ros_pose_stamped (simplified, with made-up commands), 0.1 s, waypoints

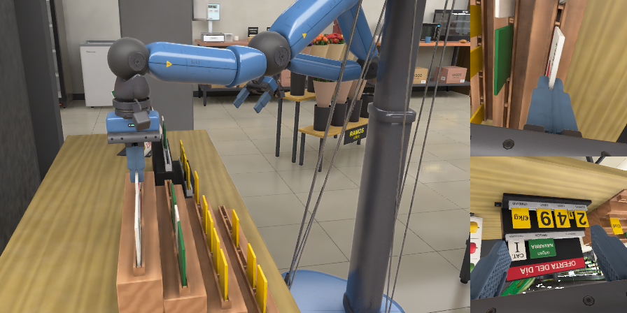R 345 -104 1058, 55 51 -66, -66 75 2, 94. L 585 562 1068, 0 0 -100, 98 21 0, 3. Base. Camera 401 1322 1383, -1 -94 -34, -100 1 2
right_pose: {position: {x: 0.3449, y: -0.1044, z: 1.0576}, orientation: {x: -0.318, y: 0.852, z: 0.157, w: 0.384}}
right_gripper: {position: 0.0940}
left_pose: {position: {x: 0.5850, y: 0.5621, z: 1.0681}, orientation: {x: -0.630, y: -0.777, z: 0.000, w: 0.001}}
left_gripper: {position: 0.0031}
base: {forward: 0.0000, left: 0.0000, turn_left: 0.000}

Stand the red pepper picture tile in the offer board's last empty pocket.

right_pose: {position: {x: 0.3447, y: -0.1046, z: 1.0576}, orientation: {x: -0.318, y: 0.852, z: 0.157, w: 0.384}}
left_pose: {position: {x: 0.5847, y: 0.5617, z: 1.0789}, orientation: {x: -0.633, y: -0.774, z: -0.002, w: 0.000}}
left_gripper: {position: 0.0003}
base: {forward: 0.0000, left: -0.0005, turn_left: -0.001}
